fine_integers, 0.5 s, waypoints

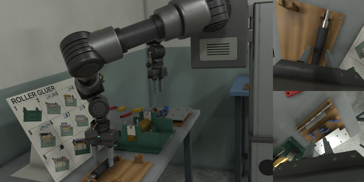R 390 -401 161, 0 0 -100, -47 -88 0, 29. L 443 255 46, 0 0 -100, 100 -9 0, 47. Base. Camera -8 1212 527, 30 -93 -21, -95 -29 -7
38955,-40073,16150,30446,-7660,-20,2950,44282,25547,4622,-23131,-21213,-46,4750,0,0,0

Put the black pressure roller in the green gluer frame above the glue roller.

38985,-40086,16138,30523,-7671,134,2950,44187,25538,3218,-23132,-21133,-101,1850,0,0,10
